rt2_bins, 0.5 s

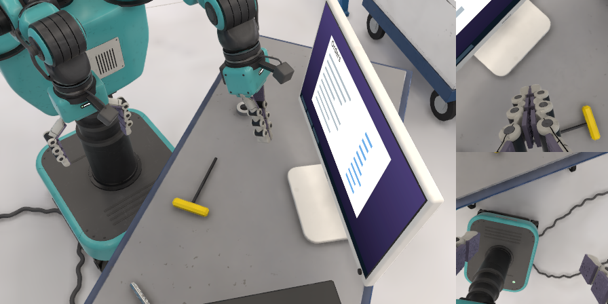R 446 -133 121, 0 0 -100, 0 -100 0, 116. L 630 133 145, 35 6 -93, 43 -90 11, 0. Camera 1028 -260 789, -49 38 -78, 61 80 0

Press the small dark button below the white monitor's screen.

0 128 128 128 128 128 128 0 197 103 124 119 86 183 255
